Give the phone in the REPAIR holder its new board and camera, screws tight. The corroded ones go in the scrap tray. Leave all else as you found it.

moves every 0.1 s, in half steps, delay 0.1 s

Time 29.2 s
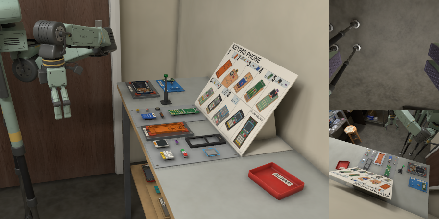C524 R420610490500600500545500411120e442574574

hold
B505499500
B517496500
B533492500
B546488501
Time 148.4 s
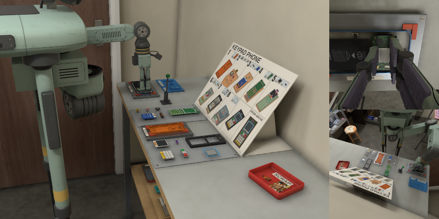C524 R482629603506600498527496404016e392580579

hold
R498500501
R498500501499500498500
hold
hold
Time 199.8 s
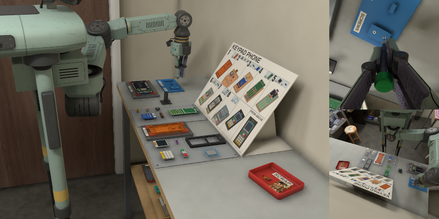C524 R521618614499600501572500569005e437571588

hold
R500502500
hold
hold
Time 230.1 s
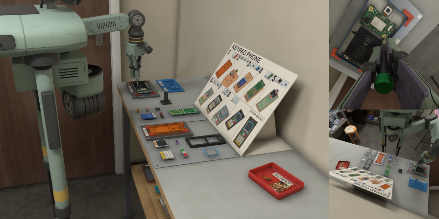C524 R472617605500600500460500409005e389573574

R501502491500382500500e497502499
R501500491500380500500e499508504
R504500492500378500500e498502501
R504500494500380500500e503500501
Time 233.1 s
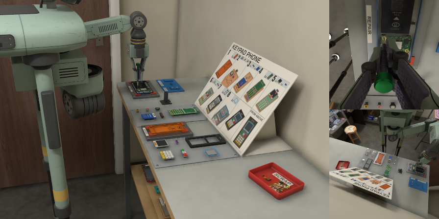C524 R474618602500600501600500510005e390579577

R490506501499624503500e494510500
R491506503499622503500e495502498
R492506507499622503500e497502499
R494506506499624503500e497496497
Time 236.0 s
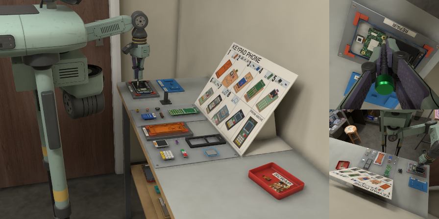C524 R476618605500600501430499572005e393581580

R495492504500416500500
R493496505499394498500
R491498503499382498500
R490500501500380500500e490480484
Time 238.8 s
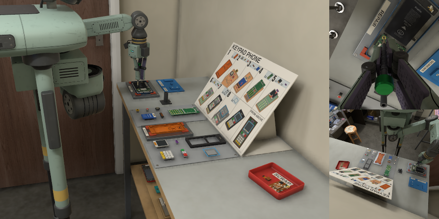C524 R476618602500600500564500577005e391573576

R500498500
R500498500498500501500
hold
hold
hold
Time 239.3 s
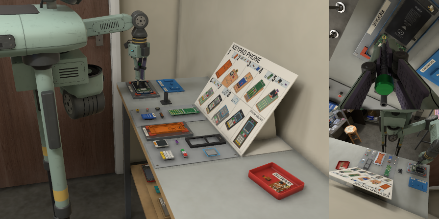C524 R476618602499600500564501577005e392573576

hold
R500500500499500498500
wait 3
R500502500
R502502499501500502500
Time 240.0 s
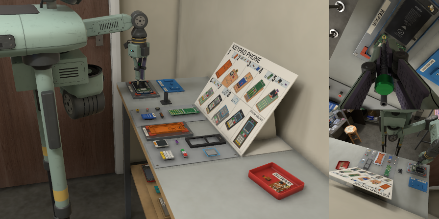C524 R476618602500600499564500577005e391573576

hold
hold
hold
R498502501
R500504500500504500500
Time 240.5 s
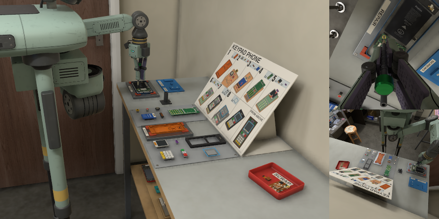C524 R476618602499600500564501577005e392573576

R499506498500524500500
R497506497502550499500
R495506498500582500500
R491506499500608500500e494530508
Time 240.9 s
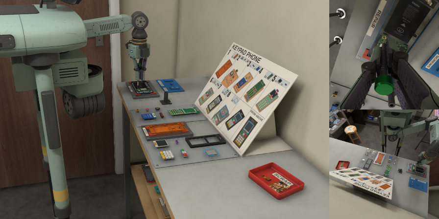C524 R476618602500600501581500558005e391577577

R491506499500620500500e491522503
R489506500500622500500e489502493
R490506501498624501500e492504496
R491506503498622501500e492504496
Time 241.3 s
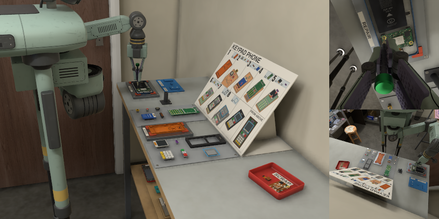C524 R474618601500600501597500476005e389579577

R492506507498620501500e496510501
R493506509501624502500e497502499
R494506508501624502500e499498498
R497506510501622502500e500500500
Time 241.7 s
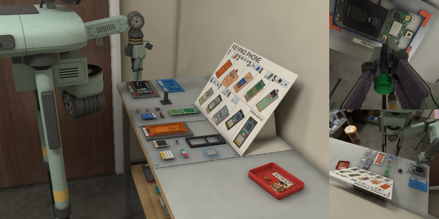C524 R472618603500600501543500410005e388579576

R498506511499624503500e502496499
R500506511499620503500e504504505
R503506509500622500500e503500503
R505506509500622500500e504506505
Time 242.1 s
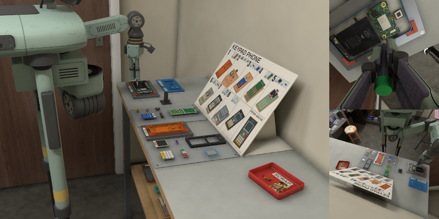C524 R472618605500600500457500410005e389579577

R507506508500622500500e508500504
R508506506500620500500e509506507
R510506503500624500500e508498504
R511506500500624500500e509504507
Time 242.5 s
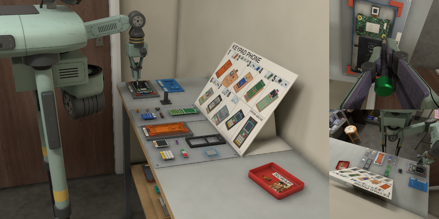C524 R473618606500600500403500476005e391579578

R510506499501624502500e508498504
R509506497501620502500e506502504
R505506496500598500500e505512507
R503506497500572500500
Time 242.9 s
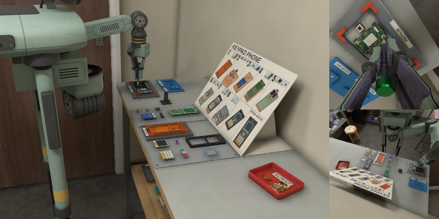C524 R476618606500600501419499558005e392580579

R501506497500538500500
R500506500500514500500
hold
hold
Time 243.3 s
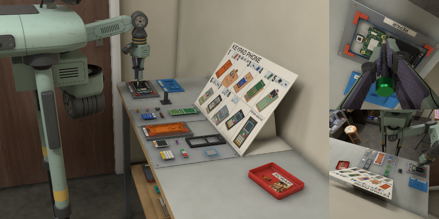C524 R476618605500600501435500576005e393582580

R499500503501476502500
R497494503501446502500
R493492505500416500500
R491496505499394498500
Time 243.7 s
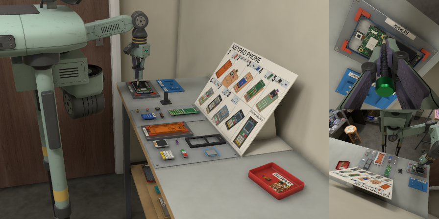C524 R476618606499600501418499557005e392578578

R490500501499382498500
R489500500500378500500e490478484
R490498497500382500500e492486488
R490500497500380500500e491498493
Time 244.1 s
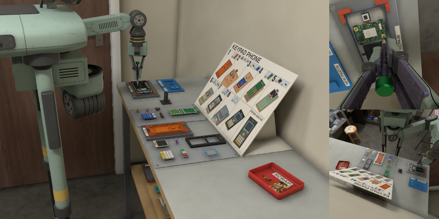C524 R473617606500600500403500474005e390573575

R492500494500380500500e492502494
R493500492500380500500e492500494
R497500491500378500500e495502498
R499500490500382500500e496496495
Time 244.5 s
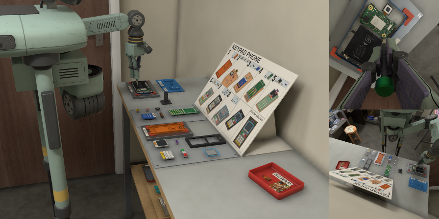C524 R472617605500600500458500409005e389573574

R500500489500378500500e497502499
R501500491500378500500e499506503
R504500492500378500500e501500502
R506500492500380500500e503502503
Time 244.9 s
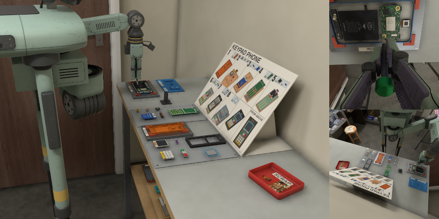C524 R472617603500600500545500411005e388573573

R508500493500380500500e504496501
R509500495500380500500e505498502
R509500497500380500500e510506509
R510500499500380500500e508500506
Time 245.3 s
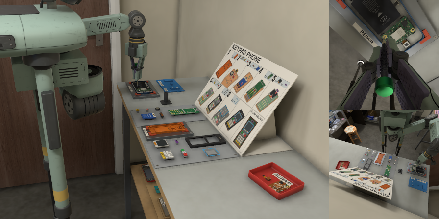C524 R474617601500600500598500478005e389573574

R511500502500380500500e511500507
R510500503500382500500e510494503
R506500504500404500500e507508508
R504500505502430499500e506506506
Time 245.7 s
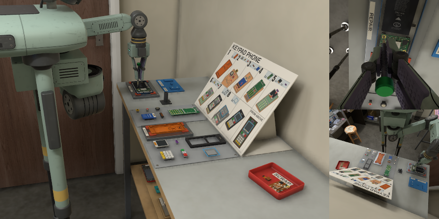C524 R476617602500600500580500560005e391573576

R503502503500464500500
R500502500500486500500
R500502500
hold
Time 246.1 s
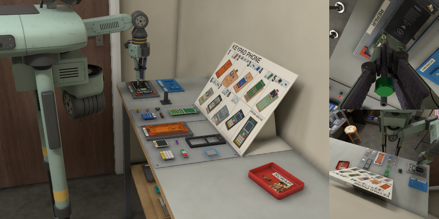C524 R476618602500600500564500577005e391573576

hold
R500496500
R500490500
R500482500
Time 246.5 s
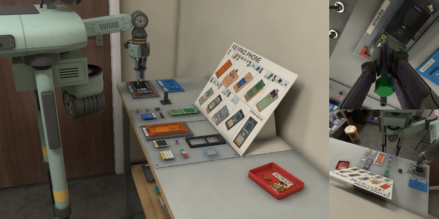C524 R476617602500600500564500577005e391573576

R500478500
R499480498
R500486500
hold
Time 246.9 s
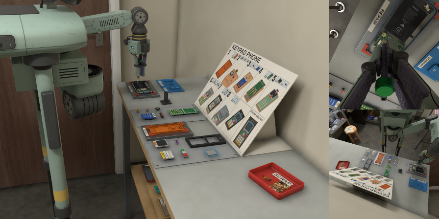C524 R476613602500600500564500577005e392571575

hold
hold
R507496491500512500500
R517492481500528500500
R533484467501552502500
